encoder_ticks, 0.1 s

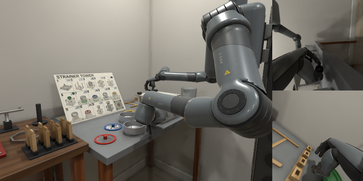R joints 22 44 -22 85 20 -47 37, 698 -374 107, 24 -4 -97, 96 -12 24, 38, tips 16 20 123, 26 74 125, 6 74 125, -13 40 66. L joints -24 41 -17 126 94 -49 -133, 371 106 21, 67 -47 -57, 45 87 -18, 14, tips 16 -26 123, 25 -67 125, 6 -45 67, -13 -41 59. Torso joints 673. Base. Camera -35 775 312, 60 -79 -15, -80 -61 0
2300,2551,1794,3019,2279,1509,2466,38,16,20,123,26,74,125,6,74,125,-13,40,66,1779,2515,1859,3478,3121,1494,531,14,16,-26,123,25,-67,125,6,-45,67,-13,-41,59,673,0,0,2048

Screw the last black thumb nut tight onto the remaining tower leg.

2299,2551,1794,3020,2279,1509,2466,37,16,19,123,26,74,125,6,74,125,-13,40,66,1777,2519,1861,3486,3118,1494,540,0,19,-32,122,24,-60,123,6,-45,66,-13,-42,59,673,0,0,2048
